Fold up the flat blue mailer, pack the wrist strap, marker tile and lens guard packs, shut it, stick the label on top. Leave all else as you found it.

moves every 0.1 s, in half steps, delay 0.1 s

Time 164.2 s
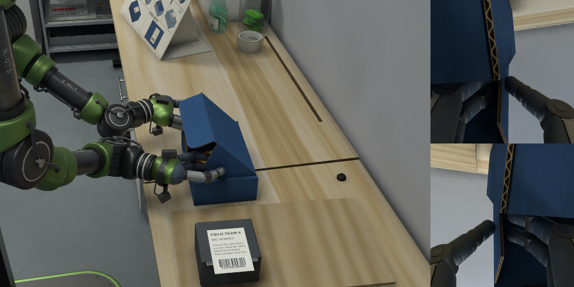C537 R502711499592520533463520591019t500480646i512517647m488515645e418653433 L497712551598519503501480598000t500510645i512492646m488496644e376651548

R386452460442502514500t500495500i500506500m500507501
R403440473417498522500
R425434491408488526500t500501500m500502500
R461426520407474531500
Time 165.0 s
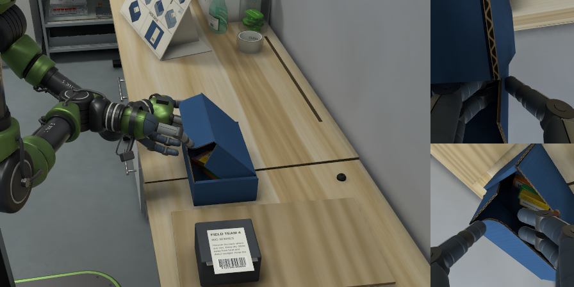C537 R484694501576562520437562546036t500473645i512526647m488526646e416651415 L497712551598519503501480598000t500510645i512492646m488496644e376651548

R548442589423440544500
R553468578441448544500
R552494564457458540500 Lt500490497i500517491
R543512541474472533500
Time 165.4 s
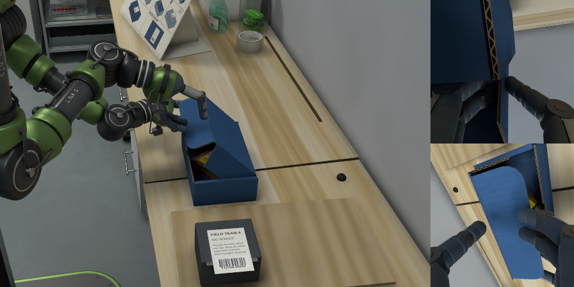C537 R490687514553584511415553502036t500473645i512526647m488526646e416652426 L497712551598519503501480598000t500509645i512492646m488496644e376651548

R531522523487484524500
R517520507
R508512501
R502504499500500503500
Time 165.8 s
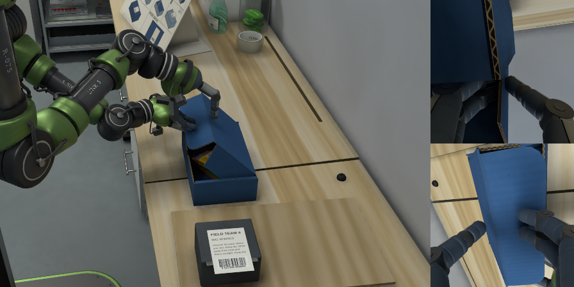C537 R495689518541591508410541490036t500473645i512526647m488526646e419653434 L497712551598519503501480598000t500510646i512492646m488496644e376651548

hold
R500500500
hold
Lt500492497i500513493m500504498
Lt500497499i500504498m500501499
L496502501t500501500i500499500m500499500
Lt500502500i500498500m500498500
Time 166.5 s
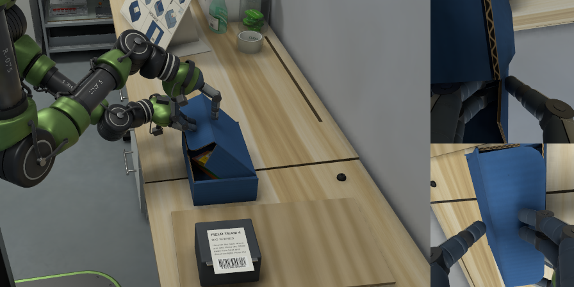C537 R495690518540591508409541490036t500473645i512526647m488526646e419653435 L497712551598519503501480598000t500510646i512491646m488495644e376651548

Lt500503500i500497500m500497500
R499500498i500501500 L488498501t500504500i500496500m500496500
Ri500501500 L476494500t500511500i500489500m500487502
L449492497t500511500i500489500m500486502
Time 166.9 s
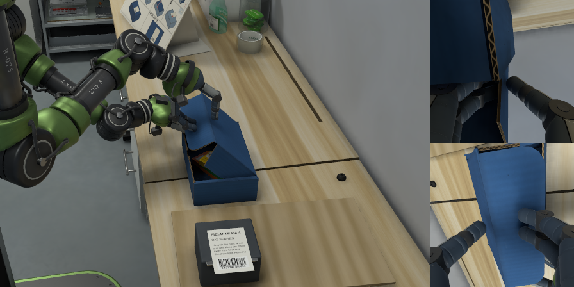C537 R495690518540591508409541490036t500473645i512526646m488526646e419653435 L496712551598520503501480598008t500514646i512488647m488491645e376651548

L426490496500496500500t500508499m500488501
L411486516500480500500
R499502498 L411484543502460499500i500498500m500497500
R504512499499500506500 L434482573502442499500
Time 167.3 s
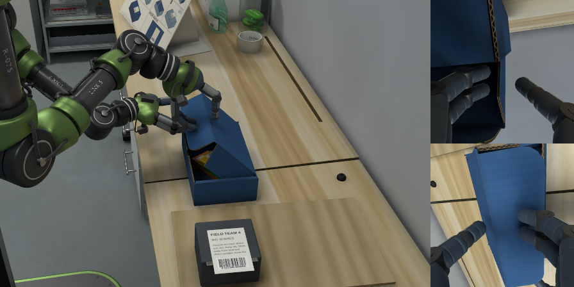C537 R495690518540591508409541490036t500473645i512526646m488526646e419653435 L486710552598520508496480598029t500524645i512478647m488478646e369649552

R510524500498502511500 L462482593498438504500
R514532500496502512500 L498480594485458523500
R516536501498502511500 L520478584468486545500
R512534499499500506500m500501501 L532474563456510556500
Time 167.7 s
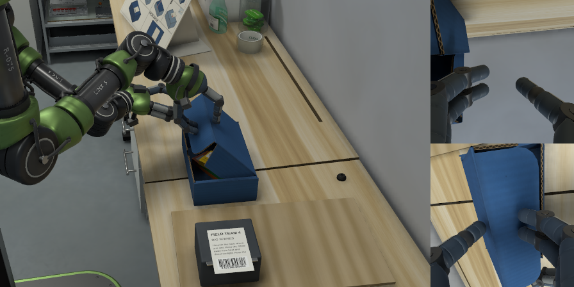C537 R497693518536593507407536490036t500473645i512526646m488525646e420653436 L480708566591526533471482594030t500524645i512477647m488478646e368648553

R507530500500500500500 L537468542453524558500
R499530498501500494500m500501501 L540466528454528552500
R493534497504500488500 L539468521459528546500
R488540496503500480500 L535474515468526537500
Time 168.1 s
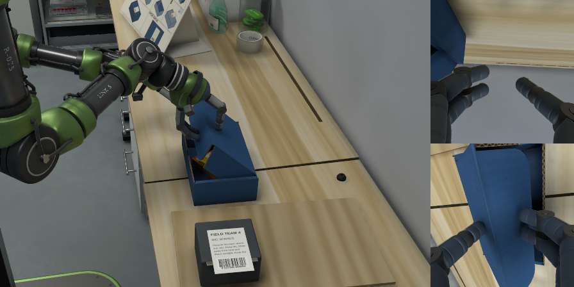C537 R498698518535593506407536490037t500473645i512526646m488527647e420653437 L485706573580559514483499599030t500524645i512477647m488478646e361647542

R485544496505500477500 L523482508478518525500
R483544497504500475500 L511490502
R483542497504500475500i500499500
R483536497504500478500
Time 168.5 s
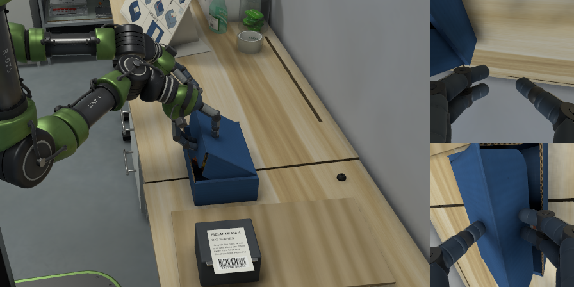C537 R496704518545589508412546491038t500472645i512527646m488527647e419653434 L489703574572569500491509599030t500524645i512477647m488478646e367649536

R485530496503498480500m500498500
R488526496504498485500
R489524498504498488500
R492520499501500492500t500502500m500497500
